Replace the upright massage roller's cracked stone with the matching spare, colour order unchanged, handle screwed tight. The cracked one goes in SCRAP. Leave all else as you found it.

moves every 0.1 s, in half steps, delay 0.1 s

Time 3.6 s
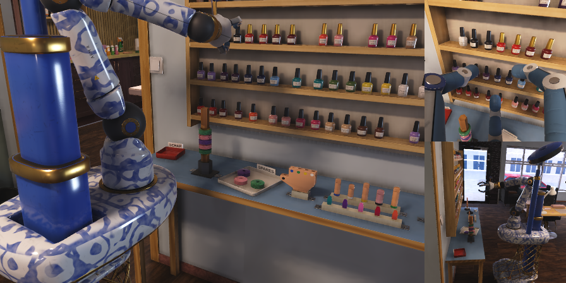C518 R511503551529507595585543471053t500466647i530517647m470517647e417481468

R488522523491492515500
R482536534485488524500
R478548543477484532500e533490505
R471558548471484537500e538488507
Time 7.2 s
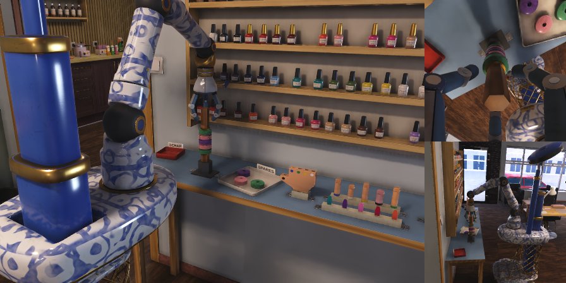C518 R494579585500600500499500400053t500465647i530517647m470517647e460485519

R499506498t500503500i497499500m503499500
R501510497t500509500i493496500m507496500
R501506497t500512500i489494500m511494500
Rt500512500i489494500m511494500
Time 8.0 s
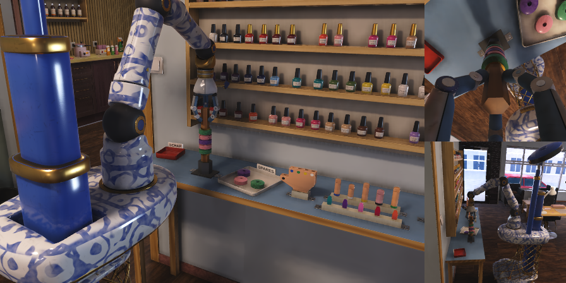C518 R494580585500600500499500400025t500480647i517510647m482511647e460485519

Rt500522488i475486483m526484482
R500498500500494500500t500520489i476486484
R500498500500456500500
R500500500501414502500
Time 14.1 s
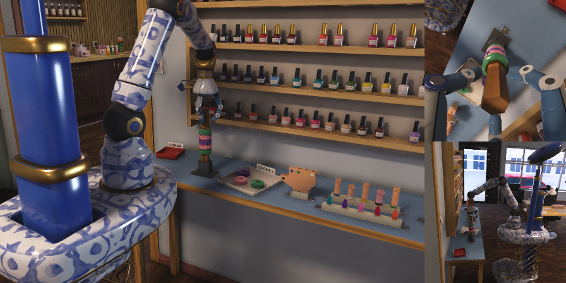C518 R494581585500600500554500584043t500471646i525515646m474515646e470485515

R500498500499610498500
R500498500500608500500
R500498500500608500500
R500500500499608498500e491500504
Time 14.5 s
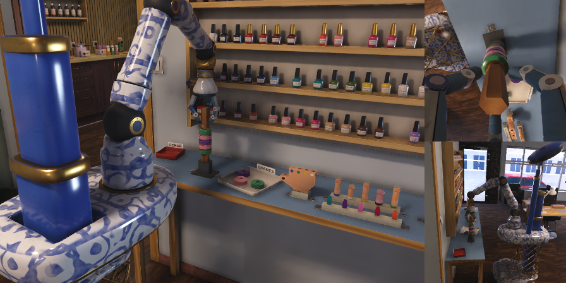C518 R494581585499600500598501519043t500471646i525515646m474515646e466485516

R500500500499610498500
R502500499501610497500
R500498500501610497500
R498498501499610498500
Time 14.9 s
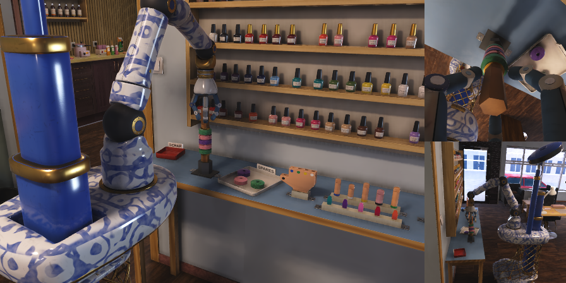C518 R494580585500600500581500442043t500471646i525515646m474515646e464485517

R500500500500608500500
R500500500500608500500
R500498500499608498500
R500500500499602498500
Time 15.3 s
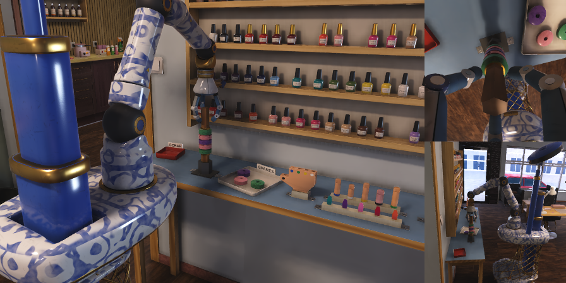C518 R494580585500600500515500401043t500471646i525515646m474515646e461485519

R500500500500566500500
R500500500500524500500
hold
hold
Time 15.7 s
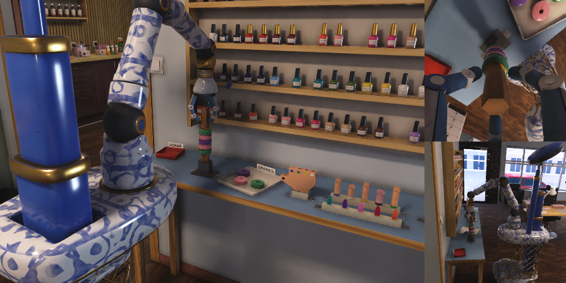C518 R494580585500600500476500403043t500471646i525515646m474515646e459485520

R499500498500500500500t500502500i498499500m502499500
Rt500508500i493496500m507496500
R500498500t500512500i490494500m510494500
Rt500512500i490494500m510494500
Rt500503499i496497498m504497498
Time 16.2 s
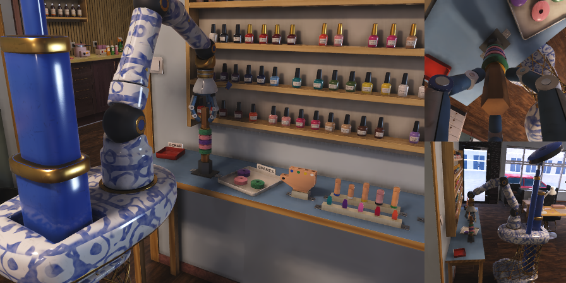C518 R494580585500600500475500403030t500478647i520512647m479512647e459485520

Rt500512494i484491491m516490491
Rt500523486i471483479m529483479
Rt500529481i465480471m535480471
R500498500500492500500m535480472
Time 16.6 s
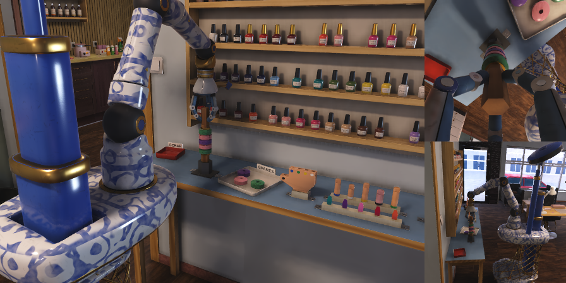C518 R494581585500600500476500403022t500482646i516509646m483510646e459485520

R500500500500456500500t500525484i469482475m532482475
R500500500500416500500t500519490i475485483m526485483
R500500500501396502500t500520489i474484482m527485482
R500502500501392502500t500523486i471483478m531483478e519500489
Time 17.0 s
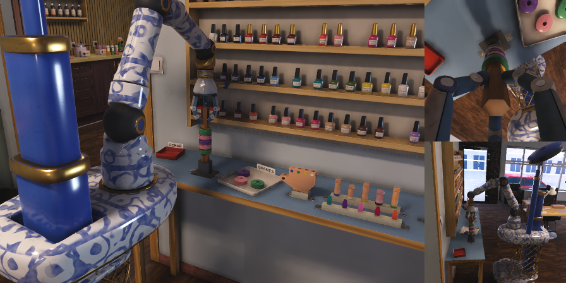C518 R494581585500600500507500400021t500482645i515509645m483510646e460485520

R500502500501392502500t500526484i468481475m534481474
R501502497500392500500t500527483i467480473m535481473
R502502499500392500500
R502502499501392502500
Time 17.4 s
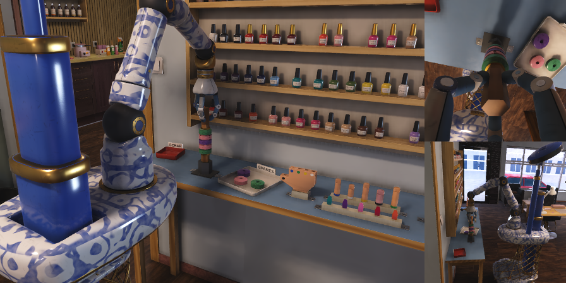C518 R494581585500600500576500435021t500482645i515509645m483509645e463485518

R502502499499392503500
R502502499498392501500
R500502500501392502500
R502502499501392502500
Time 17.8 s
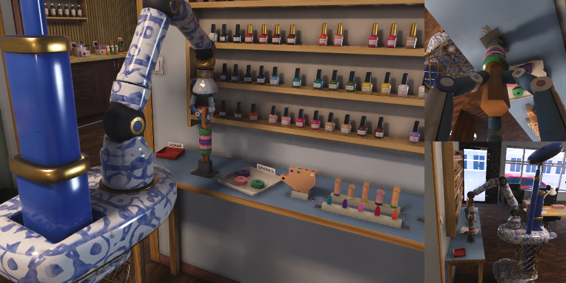C518 R494581585500600500600500509021t500482645i515509645m483510645e466485517

R502502499501392502500
R502502499500392500500
R502502499500392500500e523504492
R500502500498392501500
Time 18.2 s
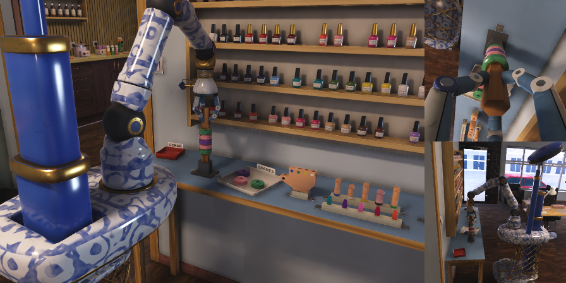C518 R494580585500600500563500577021t500482645i515509645m483510645e468485515

R500502500499392503500
R500502500499392503500
R502502499500392500500
R500502500500392500500
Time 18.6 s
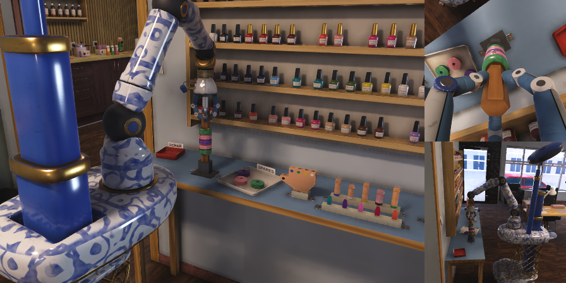C518 R494580585500600500489500599021t500483645i515509645m483510645e473486513

R500502500498392501500
R502502499498394501500
R500502500501392502500e530510489
R500502500501392502500
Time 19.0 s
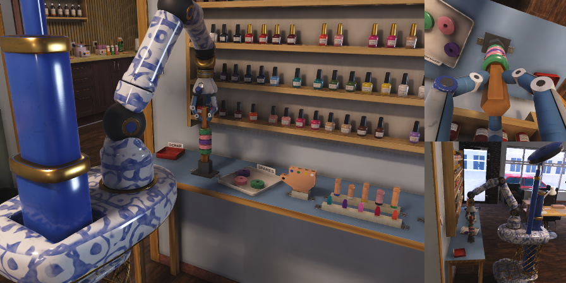C518 R494580585500600500421500562021t500483645i515509645m483510645e477487512

R502502499500392500500
R500502500500392500500
R500502500500392500500
R500502500500392500500
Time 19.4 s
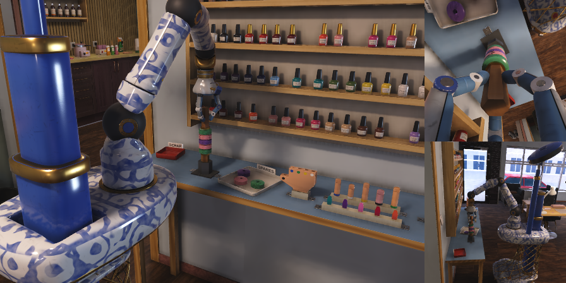C518 R494580585500600500401500487021t500483645i515509645m483510645e483489509

R500502500498392501500
R500502500498392501500
R500502500501392502500e542526490
R500502500501398502500
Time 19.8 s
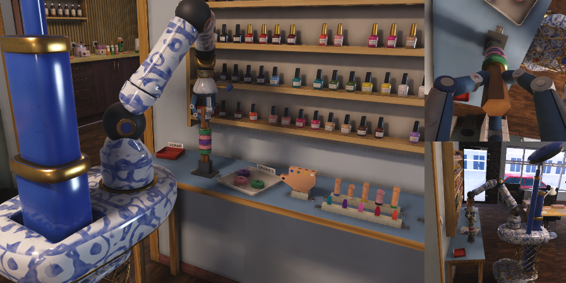C518 R494580585500600500440500420021t500483645i515509645m483510645e489493508

R500502500500436500500
R500502500500476500500
hold
R500502500
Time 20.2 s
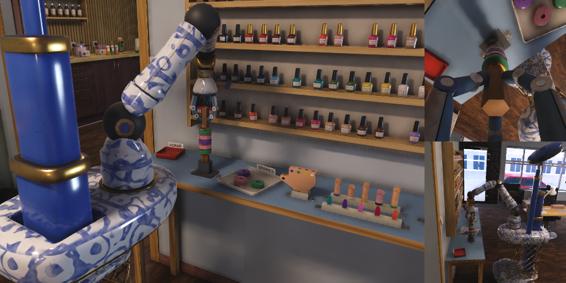C518 R494580585500600500484500401021t500483645i515509645m483510645e494496506

Rt500521488i474483481m528485481
R500502500500502500500t500507497i490494495m511494495
R500502500500504500500t500499500i500500501m500500501
R500502500500506500500t500499500i501501500m499501500
R500504500500508500500t500499500i501501500m499501500
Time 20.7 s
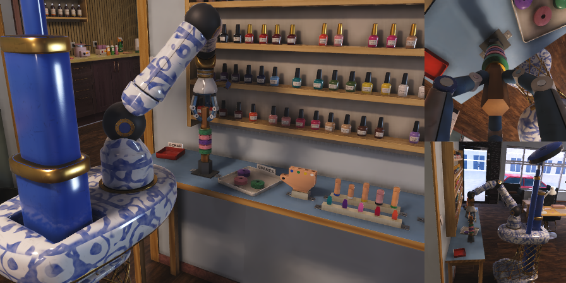C518 R494580585500600500484500401023t500481646i516510646m482510646e494496506

R500502500499524498500t500498499i501501499m499501499
R500500500499548498500t500494500i505503500m496502500
R500500500500576500500t500491500i507504500m493504500
R500498500500598500500t500493501m494503500
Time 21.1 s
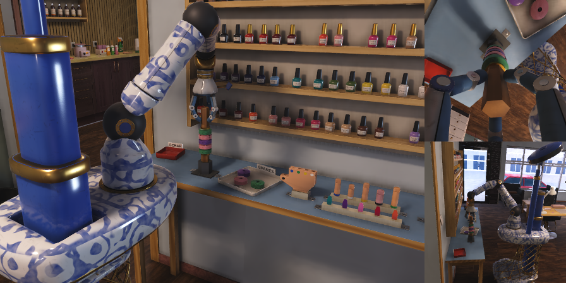C518 R494581585500600500465500406029t500478645i519511646m480512646e492495507

R500498500499606498500m497502500
R500498500499608498500t500499501i502501501
R500500500500610500500
R500498500502610499500
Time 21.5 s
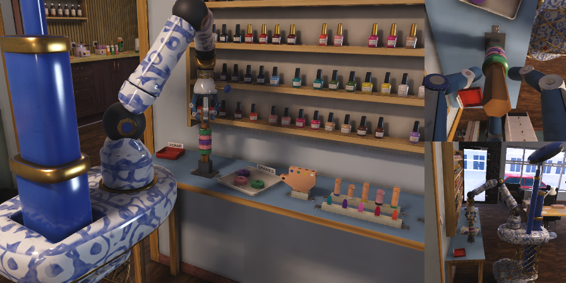C518 R494580585500600500411500455042t500471646i525515646m475515646e485491509

R499498498499610498500
R500500500499610498500
R500500500499610498500
R500498500500608500500
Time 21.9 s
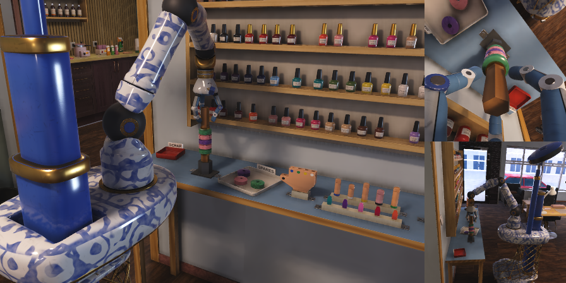C518 R494581585500600500406500534043t500471647i525515647m475515646e479488511

R500498500500608500500e485496507
R500500500499608498500
R500500500499610498500
R500498500500610500500
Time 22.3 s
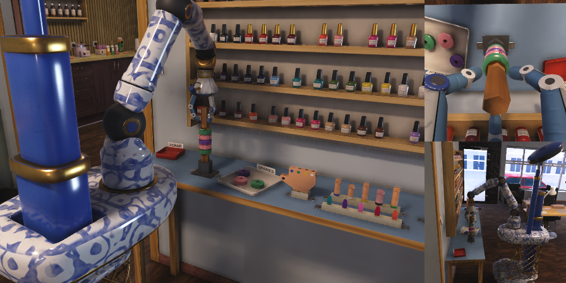C518 R494580585500600500459500591043t500471647i525515647m475515646e474486513

R500498500500610500500
R500500500499608498500
R500500500499608498500
R502500499499610498500
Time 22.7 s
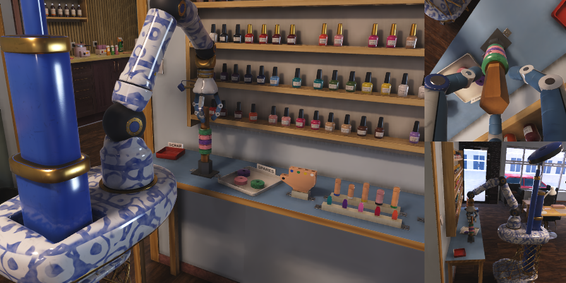C518 R494580585500600500538500593043t500471647i525515647m475515646e470485515

R499500498502610499500
R499498498502608499500
R500498500499608498500
R501500502499608498500
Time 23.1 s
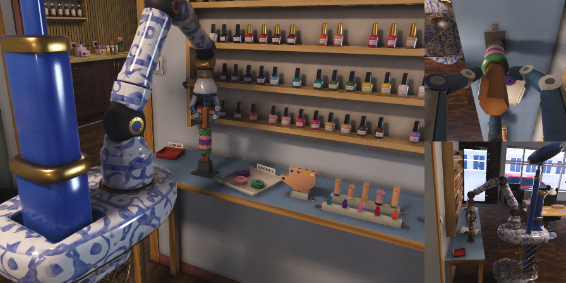C518 R494580585500600500593500536043t500471647i525515647m475515646e466485516

R500500500499608498500
R499498498500610500500e492498501
R500498500500610500500
R502500499499610498500
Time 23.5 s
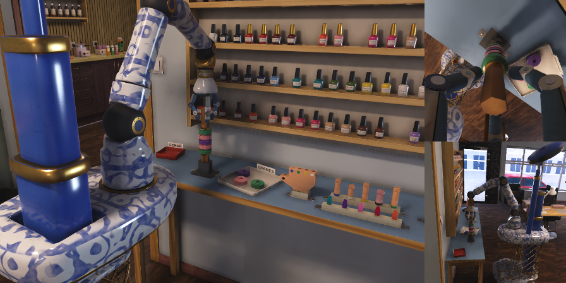C518 R494580585500600500591500458043t500471647i525515647m475515646e464485517

R500500500499608498500
R500500500501608497500
R500500500501610497500
R500498500499602498500
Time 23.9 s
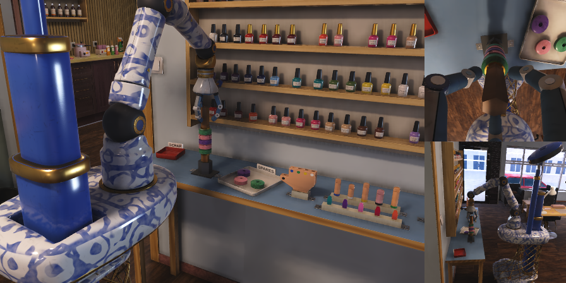C518 R494580585500600500533500405043t500471647i525515647m475515646e461484519

R500498500500564500500
R500500500500524500500
hold
hold
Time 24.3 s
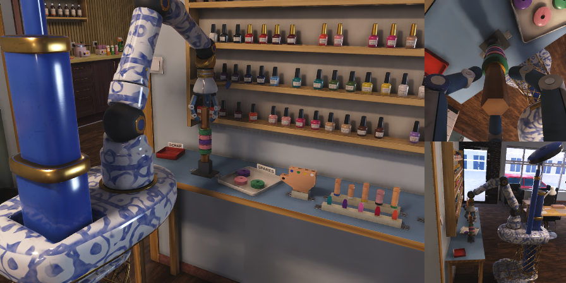C518 R494580585500600500484500401043t500471647i525515647m475515646e459484520

Rt500503500i497498500m501499501
Rt500508500i492495500m506496501
Rt500512500i489493500m510494500
Rt500512500i490494500m511494500
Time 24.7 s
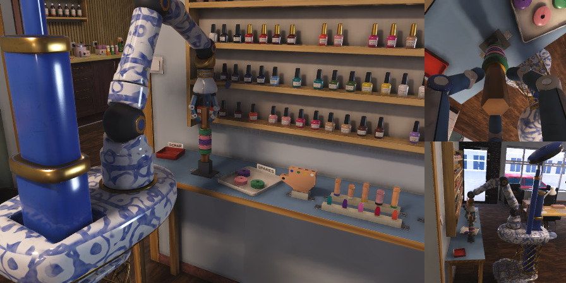C518 R494580585500600500484500401034t500476647i521512647m477513647e459484520

Rt500504498i494496497m506497497
Rt500514492i481489488m519489489
Rt500525485i469482476m531482477
Rt500529481i465480470m535480471
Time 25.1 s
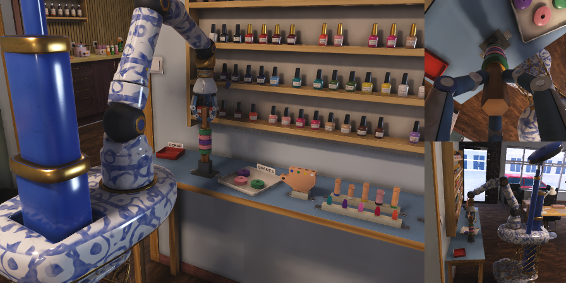C518 R494580585500600500484500401022t500482646i516509646m482510646e459484520

R500498500500494500500t500528482
R500498500500456500500
R500498500500416500500
R502500499501398502500
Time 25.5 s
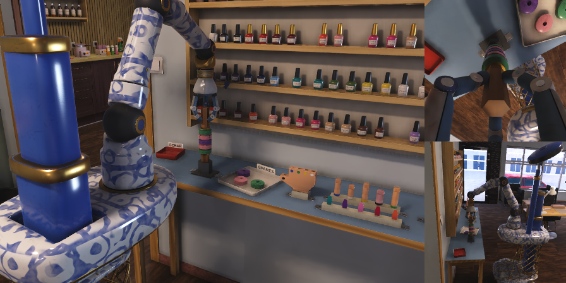C518 R494581585500600500506500400021t500483645i515509646m483510646e460484520

R502500499501394502500
R501500497500394500500
R499500498500394500500e517502490
R500500500501394502500
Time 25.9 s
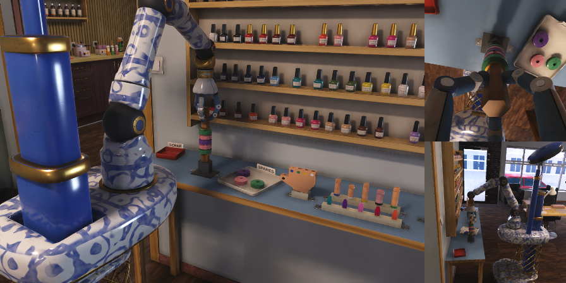C518 R494581585500600500574500433021t500483645i515509646m483510646e462484518

R502500499501392502500
R500500500500392500500
R500500500498394501500
R502500499499394503500
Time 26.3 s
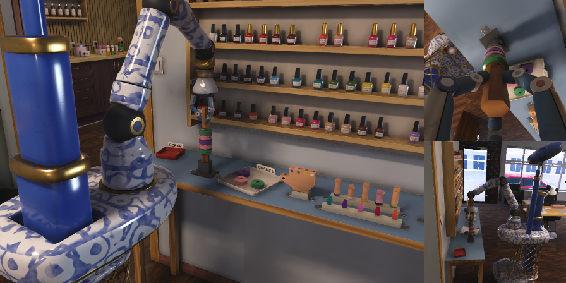C518 R494580585500600500600500505021t500483645i515509646m483510646e465485516

R502500499501394502500
R500500500501394502500
R500500500500394500500
R501500502500394500500
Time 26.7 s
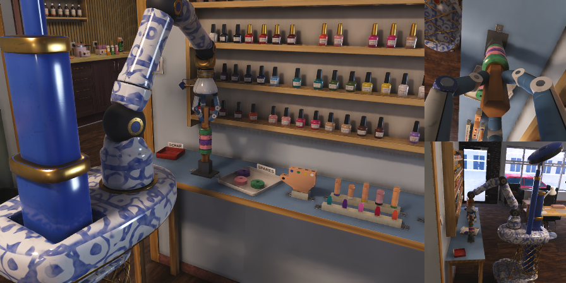C518 R494580585500600500567500574021t500483645i515509645m483510646e468485515

R502500499500394500500e523504492
R502500499499392503500i467479472m535481472
R502500499499392503500
R501500502500394500500
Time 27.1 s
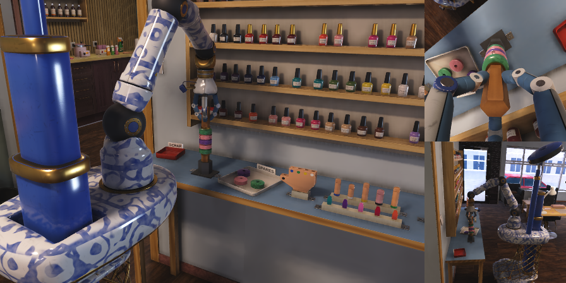C518 R494580585500600500494500600021t500483645i515509646m483510646e472486513

R500500500500394500500
R500500500500394500500
R500500500499394503500
R500500500499394503500
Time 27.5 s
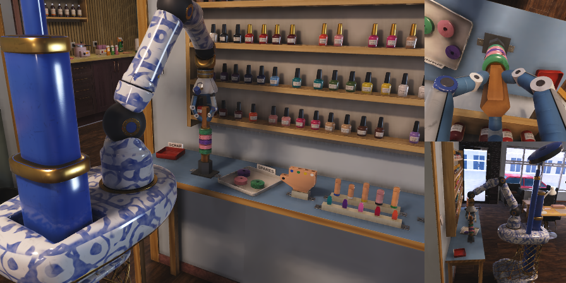C518 R494580585500600500426500567021t500483645i516509646m483510646e476487512

R500500500500394500500
R500500500500394500500e530512489
R500500500500394500500
R501500502501394502500
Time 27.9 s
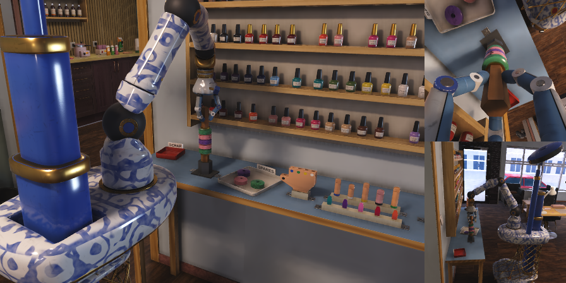C518 R494580585500600500400500495021t500483645i516509646m483510646e481489510

R498500501501392502500
R500502500500392500500
R500502500500394500500
R500500500500394500500
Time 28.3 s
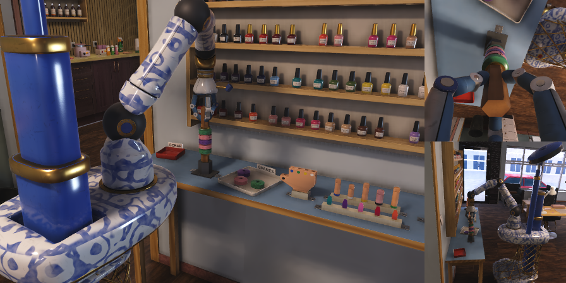C518 R494580585500600500433500425021t500483645i516509646m483510646e488492508

R500500500501400502500
R500496500500438500500
R500490500500476500500
hold
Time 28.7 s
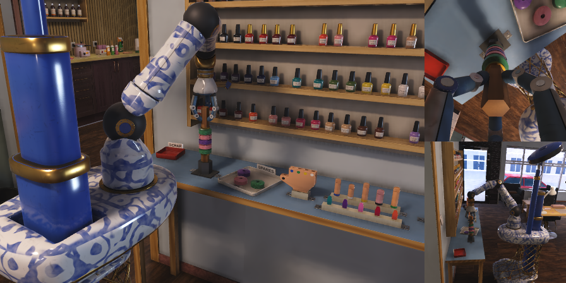C518 R494580585500600500485500401021t500483645i516509646m483510646e493496506

hold
hold
R500498500500502500500t500515493i481489489m520489489
R500502500500504500500t500499500i499500500m501500500
R500502500500504500500i501500500m499500500
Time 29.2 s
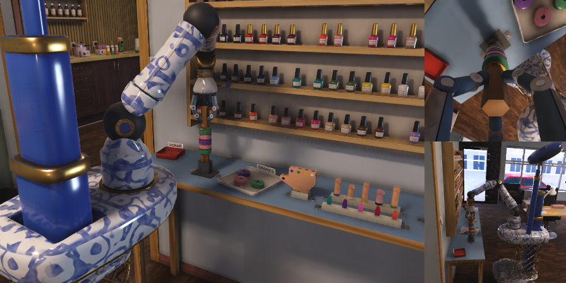C518 R494580585500600500484500401021t500482645i516509646m483510646e493496506

R499502498500508500500t500499500i501500500m499500500
R500502500500524500500t500499499i501501499m499500499
R500502500500546500500t500498499i501501499m498501499e491494504
R500500500499576498500t500491500i507505500m493504500
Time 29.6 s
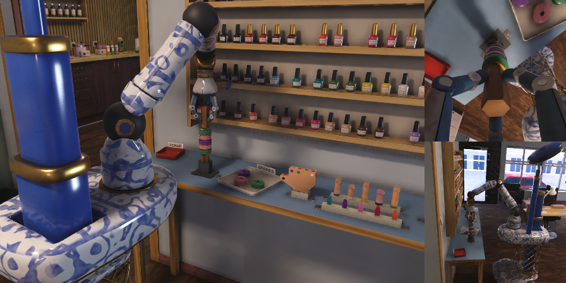C518 R494580585500600500475500403026t500480646i518510646m481511646e493495506

R499500498499598498500t500491501i509506500m492504500
R500498500499608498500i506504501m495503501
R500498500500608500500t500498501m498501501
R500498500500608500500
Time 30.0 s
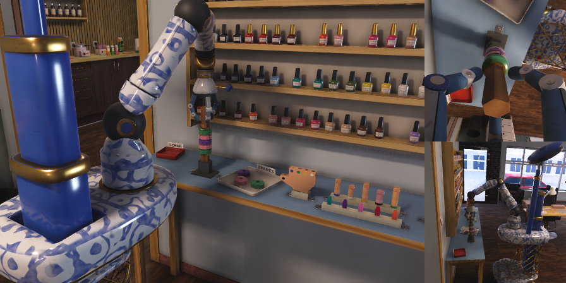C518 R494580585500600500421500438043t500471646i526515646m474515646e487491508

R500498500499610498500m501499500
R500498500499610498500i499499500
R500498500500608500500
R500500500500608500500
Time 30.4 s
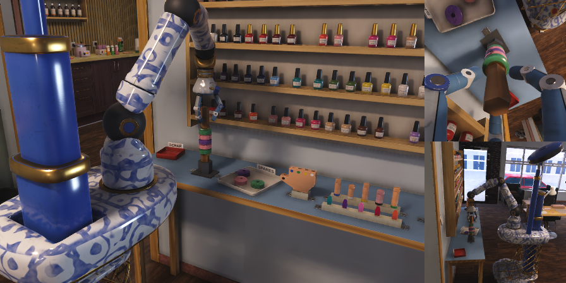C518 R494580585500600500401500514044t500471647i526515647m474515647e480488510

R500500500499608498500
R500498500499610498500e481494506
R500498500499610498500
R502498499499608498500
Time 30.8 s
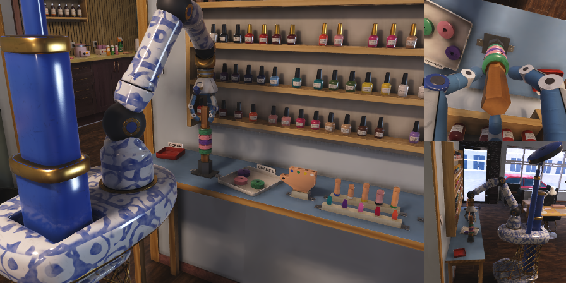C518 R494580585500600500442500581043t500471647i525515647m474515647e475487512

R500500500500610500500
R500500500502610499500
R499498498499608498500
R499498498499608498500
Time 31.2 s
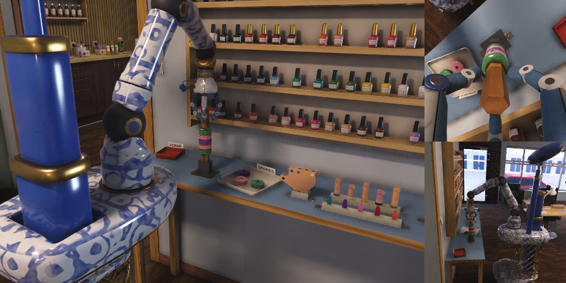C518 R494580585500600500528500596043t500471647i525515647m474515647e470485514

R502500499499610498500
R500500500500610500500
R500498500500608500500
R500498500499610498500
